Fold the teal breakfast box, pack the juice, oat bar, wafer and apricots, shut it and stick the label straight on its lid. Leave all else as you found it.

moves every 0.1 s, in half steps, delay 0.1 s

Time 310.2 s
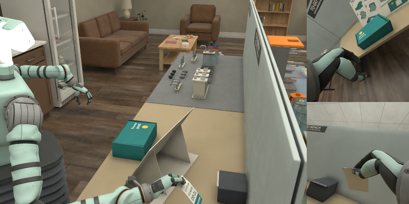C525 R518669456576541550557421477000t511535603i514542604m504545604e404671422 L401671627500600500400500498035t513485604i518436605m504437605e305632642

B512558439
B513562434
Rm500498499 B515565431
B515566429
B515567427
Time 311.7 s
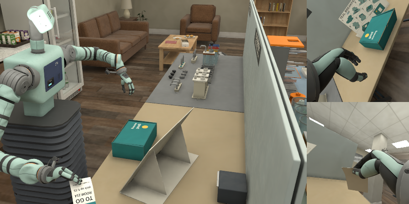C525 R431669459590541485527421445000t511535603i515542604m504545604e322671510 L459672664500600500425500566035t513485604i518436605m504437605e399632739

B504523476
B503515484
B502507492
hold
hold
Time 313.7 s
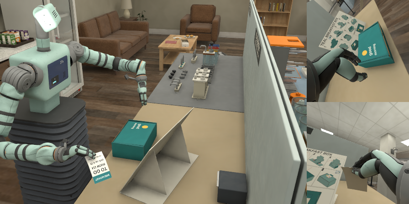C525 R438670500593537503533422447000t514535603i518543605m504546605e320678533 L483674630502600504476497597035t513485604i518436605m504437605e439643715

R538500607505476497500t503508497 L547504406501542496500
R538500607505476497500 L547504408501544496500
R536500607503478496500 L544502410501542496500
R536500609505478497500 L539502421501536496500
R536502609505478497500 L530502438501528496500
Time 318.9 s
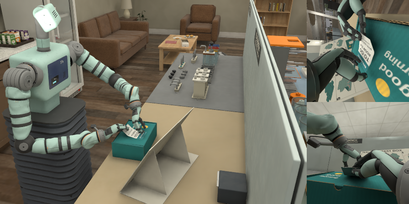C525 R461690587575533557559428464000t513534604i518543605m503546605e345688549 L483693589553585491523496597035t513485604i518436605m504437605e439660681

R500492500t500499500i500501500m500501500 L498504502
R500492500t500499500i500502500m500502500
R496492501t500498500i500503500m500503500
R477490506t500497500i500503500m500503500 Li502499500
R458488510t501498500i500501500m500501500
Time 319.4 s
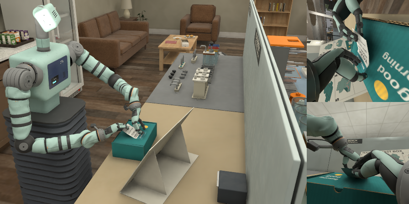C525 R461689587575533557559428464001t512532604i518545605m503548605e345688549 L483694588553585490523497597035t513485604i517438605m504437605e438660681

R446486508500500502500t503493500i500509500m500506500 Li502498501
R447484504t505496500i500504500m500502500 L497502504i501497501
R465484492501500504500t503490500i500509500m500507500 L483492507i501497501e493508505
R484482483503500505500t502494500i500503500m500502500 L466486511i501497501
R491482478503500507500t501488499i500508500m500507500 L468496509i500499500
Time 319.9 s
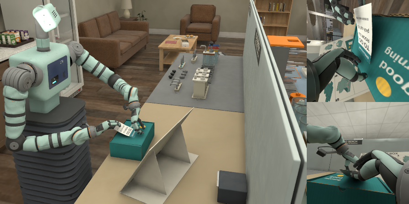C525 R450686588575535557560429464015t514525604i518552605m503553605e333688551 L481694589552585491523496597035t513484604i518436605m504437605e437661682

R489482478501500506500t500493499i500504500m500503500 L477512506i499501500
R489482478501500506500t499488499i500508500m500508500
R491482478501500506500t499493500i500504500m500504500 L491502503
R491482478501500506500t499489499i500509500m500509500 L479494507
R492482476503500507500t499492500i500506500m500506500 L464486511i502501500
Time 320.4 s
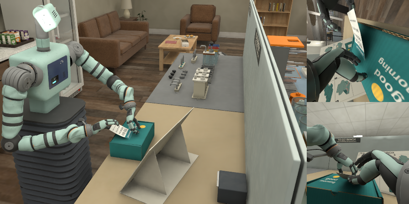C525 R447682581572538557565434463038t514511603i518561605m503561605e330687549 L476694590553584491523496597035t513484604i517436605m504437605e435664684

R491482478503500507500t499491500i500508500m500507500 L468496509i501500500
R491482478501500506500t499493500m500505500 L479510507
R491482478501500506500t499494500i500505500m500505500 L488510502
R491482478503500507500t500495500i500505500m500506500 L492502501
R491482478501500506500i500505500 L479492507
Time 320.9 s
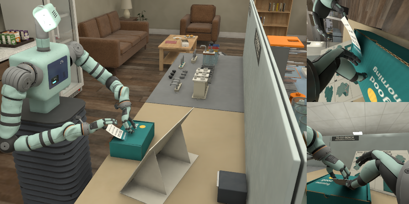C525 R445678575569542558569439462059t513499603i518571605m503571605e328685545 L470694592553584491523496597035t513484604i517437605m504437605e433666687

R491482478501500506500t500497500i500505500m500505500 L464486511
R491482478501500506500i500504500m500504500 L466496509
R491480478503500505500t500498500i500504500m500504500 L479512507
R491482478503500507500t500497500i500504500m500504500 L491510503
R491482478501500506500 L496500501
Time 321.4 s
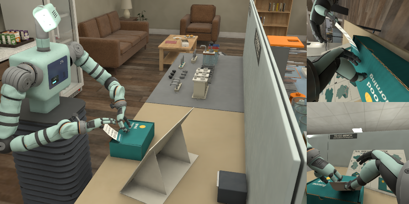C525 R443674569567545560573444460070t512495603i518578605m503578605e326684541 L463694594553584491523496597035t513484604i518437605m504437605e430668689

R493484479501500506500t500497500i500504500m500504500 L495480503
R493484481501500506500 L497458508t500503500i501497500m500497500
R494488489 L498444524
Rt500501501 L501440543e513478532
Rt500502501 L504442553t500503500i500497500m500497500
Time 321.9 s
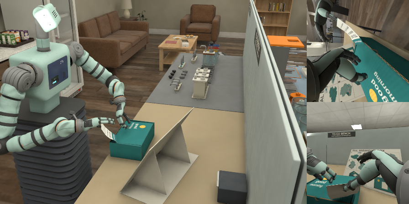C525 R441670563564548560576449460079t512491603i518583605m503583605e325682537 L463687596553584491523496597039t513486604i518435605m504435605e433665691

Rt500503501 L504446555
Rt501503501 L504446555t500505500i500495500m500495500
L506448554t500502500i500498500m500498500
L506452550t500505500i500496500m500495500
Rt500501500 L503456545
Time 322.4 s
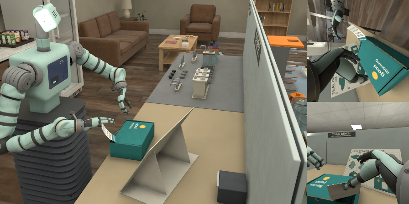C525 R441670564564548560576449460076t513494605i518583605m503583605e325682537 L464673611553584491523496597048t513491604i518430605m504430605e436657704

L500472526
Lm500499500
hold
L500498500
hold
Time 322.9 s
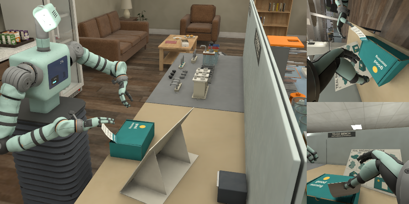C525 R441670564564548560576449460075t513495605i518583605m503583605e325682537 L465667617553585491523496597054t512494604i518428605m504427605e436652710

hold
R497498504494498501500i500497500m500498500
R495498505487494504500t500503500
R495498507485494504500t500508501i499495501m500497500
R495500507483494503500
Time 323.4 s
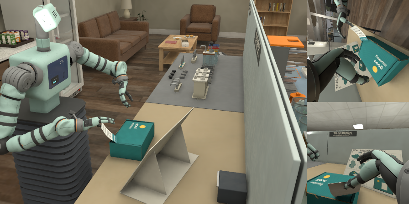C525 R441670564562552559577448464072t513496605i518581605m503581605e326681535 L465667617553585491523496597054t513494604i518428605m504427605e436652710

R495500507483492505500t500508501i500496501m500498500
R497498508485492506500t500502500i500499500m500499500
R497498506485494504500t500503500i500498500m500499500
R495498505485494504500t500499500i500501500m500501500
R495498507485494504500t500502500i500499500m500499500
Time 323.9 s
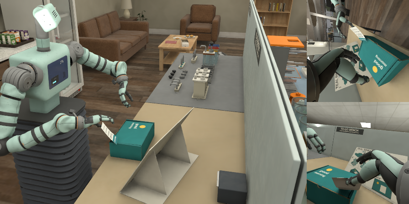C525 R440671566556563554582447477061t513504606i517577606m503579605e328680530 L465667617553585491523496597054t513494604i518428605m504427605e436652710

R495498507483494503500t500499500i500501500m500501500
R495498505483492503500t500502500i500498500m500499500
R495500505485492504500t500498500i500501500m500501500
R495500507485494504500t500501500i500499500m500499500
R493498507485494506500t500498500i500501500m500501500
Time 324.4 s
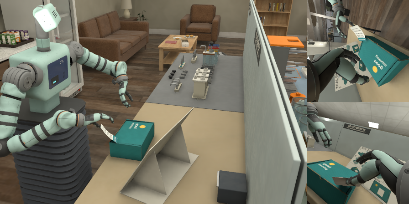C525 R439672567551571548584447489060t513505606i517576606m503579605e331677525 L465667617553585491523496597054t513494604i518428605m504427605e436652710

R493498505485492506500t500502500i500499500m500499500
R495500505485492504500t500499500i500501500m500501500
R495500505483494503500t500502500i500499500m500499500
R495498505483494503500t500499500i500501500m500501500
R493500503485494504500t500502500i500499500m500499500
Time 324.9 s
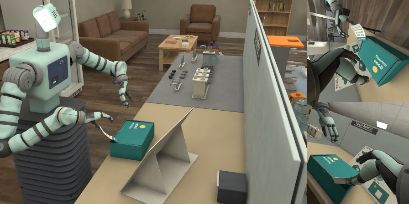C525 R437673568544581539587451503061t513505606i517577606m503579605e335675521 L465667617553585491523496597054t513494604i518428605m504427605e436652710

R493500503485494504500t500498500i500501500m500501500
R493500503491496503500t500501500i500499500m500499500
R494500501498498502500t500502500i500499500
Rt500506500i500495500m500496500
hold
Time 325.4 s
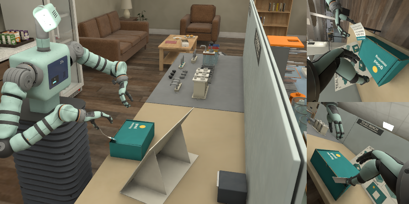C525 R436674569540586532588454511060t513505606i517576606m503579605e338673518 L465667617553585491523496597054t513494604i518428605m504427605e436652710

Rt500504500i500496500m500496500
Rt500504499i500497499m500496500
Rt500504499i500496499m500496500
Rt500505499i500495499m500495500
Rt500508498i500492499m500492499
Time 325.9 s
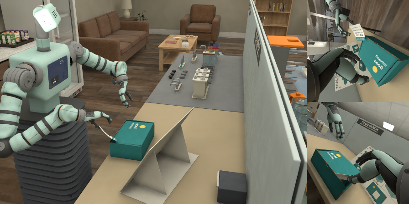C525 R436674569540586533588454511046t513512605i517569606m503573605e338673518 L465667617553585491523496597054t513494604i518428605m504427605e436652710

Rt500508498i500492499m500492499
Rt500508498i500493499m500492499
Rt500506499i500494500m500494500
Rt500505500i500495500m500495500
Rt500505500i500495500m500496500
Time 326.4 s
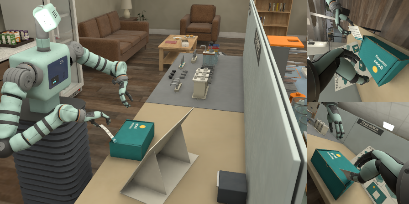C525 R436674569540586533588454511027t513522603i517560604m503563604e338673518 L465667617553585491523496597054t513494604i518428605m504427605e436652710

Rt500505500i500496500m500496500
Rt500504499i500496499m500496500
Rt500504499i500496499m500495500
Rt500504499i500496499
Rm500497500
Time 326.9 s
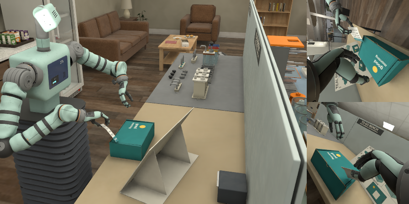C525 R436674569540586533588454511012t514529602i517552604m503556604e338673518 L465667617553585491523496597054t513494604i518428605m504427605e436652710

Rt500503500i500498500m500497500
Ri500498500
R498496500t500502500i500498500m500498500 L502498500502500502500t500498500i500502500m500502500
R504484501507504497500t499492503i500504502m500502501 L521498497504500513500t500494500
R512470504515508496500t499490503 L544498491506500525500t500497500m500502500e529476472
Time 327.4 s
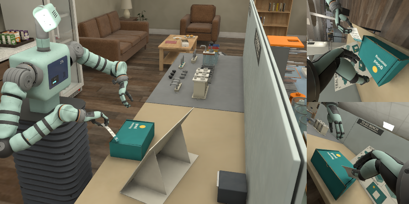C525 R436674569540586533588454511004t514533602i517548603m503551604e338673518 L465667617552585492523495597054t513494604i518428605m504427605e437652709

R524472512521508495500t499490503 L558498489507498531500t500498500e534470461
R537482520521508493500t499493501 L563500488509498534500t500495500i499504500m500502500e537466455
R546492527521510493500 L563500486509498536500t500496500i500505500m500505500e537466447
R552502532519510493500t500498500 L563502484507498533500t500495500i500505500m500505500e534468437
R552504532517508495500t501500500 L566512468508498530500i500504500m500505500e529472416
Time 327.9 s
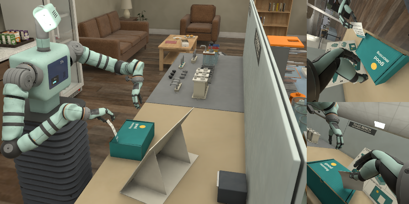C525 R445669573547577544586450496019t512521605i517553605m503553605e344680526 L480668613524597499524495597043t513488604i518433605m504431605e446644698

R552506532517508495500t500501500 L568522454506500523500t500499500i500501500m500501500
R554506533519510493500t500502499 L555528444504500513500t500495500i500504500m500502500
R552506532519510493500t500503499 L537530445t500500501i500502500m500501500
R548506532517508495500t500503499 L517518468t500496500i500504500m500503500
R542504529515508496500 L503504492t500501500i500499500m500501500
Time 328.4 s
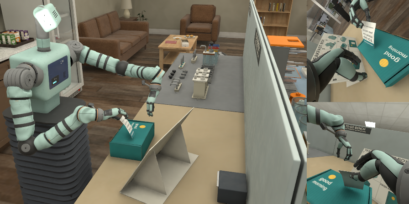C525 R461671582555565552582447480018t512523605i517553605m503554605e354686543 L495675601505600504525495597034t513483604i518438605m504435605e451637673

R525500518t500502500e519502521 L498498502
R507498507502502498500
hold
Rt500501500
hold
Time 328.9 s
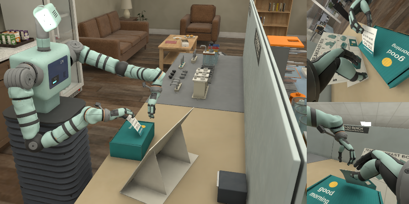C525 R467672586558561555581447473015t513525604i517553605m503554605e358687548 L496676600506600504524495597035t513484604i518437606m504437605e451637671

hold
hold
hold
hold
hold
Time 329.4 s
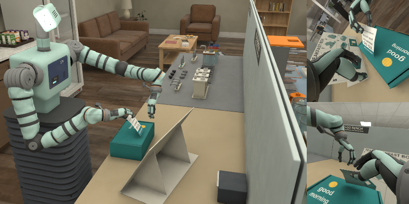C525 R467672585558561555581447473015t513526604i517553605m503554605e358687548 L496676600507600504524495597035t513484604i518437606m504437605e451637671

hold
R496500499501502494500
R492504497504506488500t500499500e481504505
R490506498504508486500e479506507
R492504501504506486500e480506511
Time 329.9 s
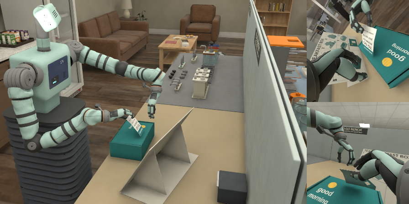C525 R467672585560558554579445472015t513526604i517553605m503554605e355688549 L496676600507600504524495597035t513484604i518437606m504437605e451637671

R492504499504506488500e481504515
R494504499504506490500
R494512501501504492500
R494518501
R490518502
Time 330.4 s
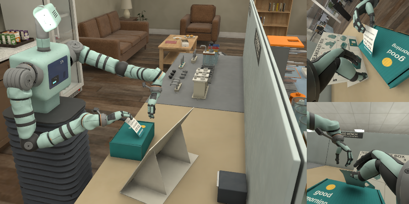C525 R465675585570549552570438465016t513525604i517553605m503554605e350689553 L496676600507600504524495597035t513484604i518437606m504437605e451637671

R486516502
R483516503
R483516505 L496498499498500498500
R485516506 L485508496496500485500
R485518504 L471518491492500470500
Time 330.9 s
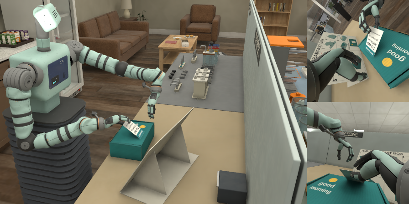C525 R462680585570549552570437465016t513525604i517553605m503554605e345689554 L496676600507600503524495597035t513484604i518437606m504437605e451638672

R485518504500500498500 L460528486489502456500
R487518504 L454534483488502448500
R490520502 L456530483487502453500
R491522503 L466524487489502464500
R494522501 L481512491495500479500
